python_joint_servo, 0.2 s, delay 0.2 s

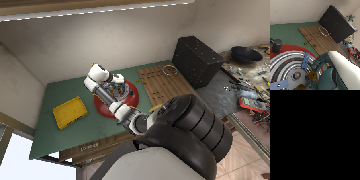R joints 24 7 83 -33 -112 90, 448 -384 144, 0 0 -100, -25 -97 0, 28, tips 15 25 124, 24 69 125, 6 68 125, -10 40 66, -22 39 59. Torso joints 455. Base. Head -51 51. Camera 40 -63 732, 40 -49 -78, -78 -63 0
arm.servo_j([0.426, 0.119, 1.451, -0.574, -1.954, 1.565])
arm.gripper.move(0.028)
arm.move_thumb(0.015, 0.025, 0.124)
arm.move_index(0.024, 0.069, 0.125)
arm.move_middle(0.006, 0.068, 0.125)
arm.move_ring(-0.010, 0.040, 0.066)
arm.move_little(-0.022, 0.039, 0.059)
torso.move(0.455)
base.move(0.000, 0.000, 0.000)
head.move(-0.890, 0.888)

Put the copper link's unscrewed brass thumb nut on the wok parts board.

arm.servo_j([0.427, 0.119, 1.450, -0.574, -1.953, 1.560])
arm.gripper.move(0.016)
arm.move_thumb(0.015, 0.030, 0.124)
arm.move_index(0.024, 0.060, 0.125)
arm.move_middle(0.006, 0.063, 0.125)
arm.move_little(-0.021, 0.040, 0.060)
